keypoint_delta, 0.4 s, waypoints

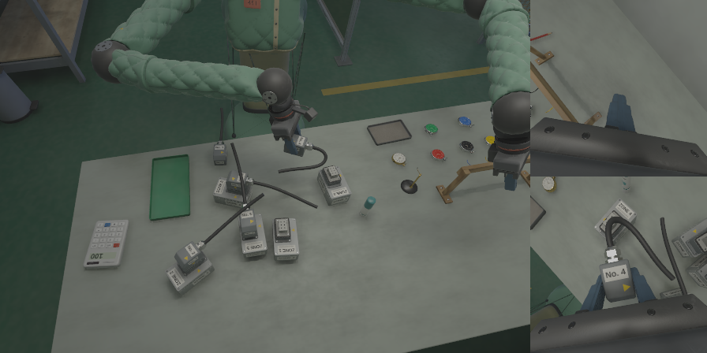R 87 707 558, 32 94 -11, -33 0 -94, 42. L 604 650 384, 39 86 -32, -64 0 -77, 0. Camera 875, 0 85 53, 100 1 0

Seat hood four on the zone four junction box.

R523499473477500530531499544 L500500500
